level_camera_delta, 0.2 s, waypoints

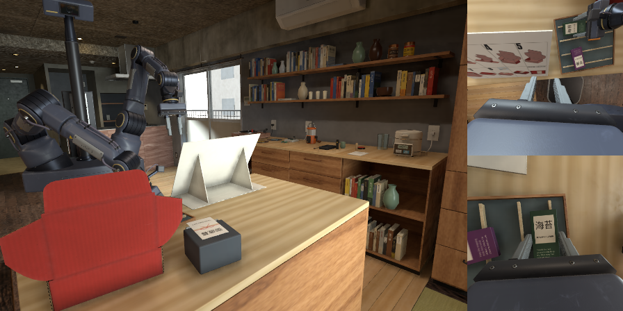R -257 377 851, 41 90 17, 70 -19 -69, 54. L -250 109 1099, 11 98 -18, -85 0 -53, 35. Base. Camera 1206, 0 19 98, 100 2 0

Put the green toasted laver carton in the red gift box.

R499499501500500500495 L500500500 B500500500
